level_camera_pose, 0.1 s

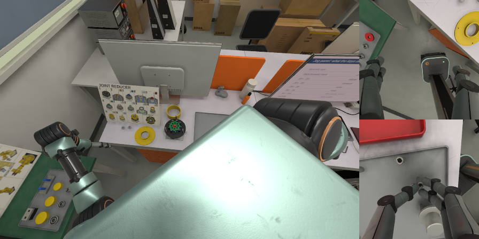R 344 844 323, 1 100 -6, -20 -6 -98, 0, tips 0 -9 145, 12 12 148, -12 6 145. L -431 643 171, 0 100 0, 88 0 47, 126, tips 0 75 145, 12 -74 147, -12 -74 147. Base. Camera 886, 0 87 49, 100 0 0
R586711331501600494480494402000t500500500i500500500m500500500 L392661293500600500588500547126t500500500i500500500m500500500 B500500500

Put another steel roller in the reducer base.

Rt500506498i500491497
